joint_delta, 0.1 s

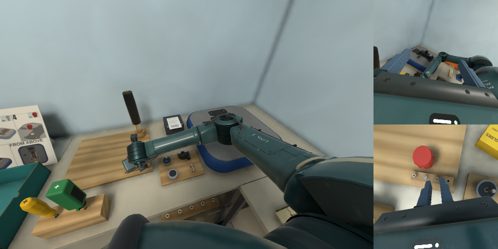R joints 72 10 -98 89 -136 69 73, 499 56 65, 47 14 -87, 30 -95 1, 20. L joints 44 54 7 116 -53 71 -11, 376 207 531, 25 -97 -7, -96 -25 15, 110. Torso joints 430. Base. Head -21 39. Camera 109 -30 569, 73 -27 -63, -35 -94 0

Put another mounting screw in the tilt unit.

R504494488481506480493500
